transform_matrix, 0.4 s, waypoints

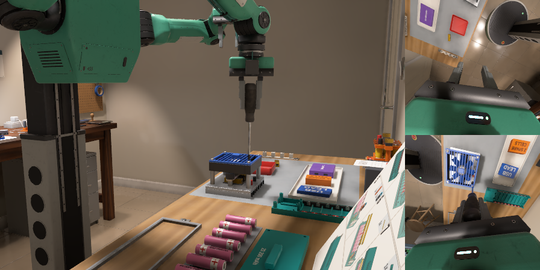R 591 19 249, -1 0 -100, 92 38 -1, 29. L 404 337 441, 0 -1 -100, -96 -28 0, 45. Base. Camera 877 -852 309, -43 89 -15, 90 44 -1
right matrix: -0.385 0.923 -0.011 0.591 0.923 0.385 0.002 0.019 0.007 -0.009 -1.000 0.249; gripper: 0.029
left matrix: 0.275 -0.961 -0.001 0.404 -0.961 -0.275 -0.009 0.337 0.008 0.004 -1.000 0.441; gripper: 0.045
base: 0.000 0.000 0.000

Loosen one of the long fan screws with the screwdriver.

right matrix: -0.383 0.923 -0.013 0.590 0.924 0.384 0.002 0.018 0.006 -0.011 -1.000 0.245; gripper: 0.000
left matrix: 0.275 -0.961 -0.001 0.405 -0.961 -0.275 -0.009 0.337 0.009 0.004 -1.000 0.441
